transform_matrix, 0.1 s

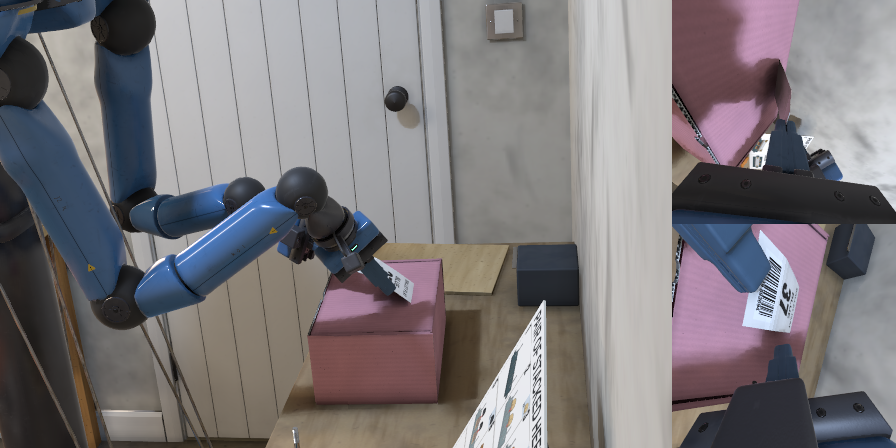R 561 -66 169, 42 38 -82, 73 40 56, 0. L 493 5 186, 85 -39 -35, 38 2 92, 0. Base. Camera 817 -1494 801, -21 92 -34, 98 19 -10
right matrix: -0.543 0.727 0.421 0.561 0.833 0.400 0.383 -0.066 0.110 0.559 -0.822 0.169; gripper: 0.000
left matrix: 0.353 0.382 0.854 0.493 0.921 0.016 -0.388 0.005 -0.162 0.924 -0.346 0.186; gripper: 0.000
base: 0.000 0.000 0.000

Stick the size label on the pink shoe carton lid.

right matrix: -0.543 0.727 0.421 0.564 0.833 0.400 0.383 -0.055 0.110 0.559 -0.822 0.168
left matrix: 0.354 0.375 0.857 0.492 0.921 0.018 -0.389 0.005 -0.161 0.927 -0.339 0.173
